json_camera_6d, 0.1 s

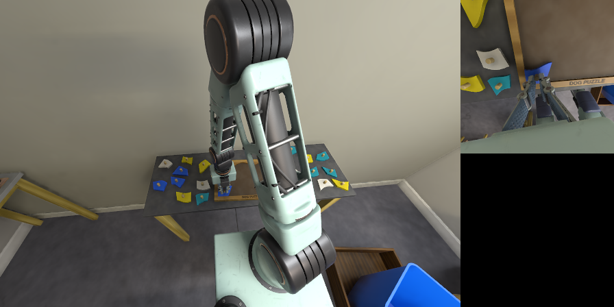R -29 171 744, 0 62 78, 98 -17 13, 11. Base. Camera 741, 0 -62 -78
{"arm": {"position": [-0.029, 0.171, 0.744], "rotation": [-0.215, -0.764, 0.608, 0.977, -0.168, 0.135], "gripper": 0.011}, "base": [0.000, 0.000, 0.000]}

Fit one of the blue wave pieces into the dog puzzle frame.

{"arm": {"position": [-0.029, 0.172, 0.743], "rotation": [-0.215, -0.759, 0.615, 0.977, -0.166, 0.136], "gripper": 0.026}, "base": [0.000, 0.000, 0.000]}
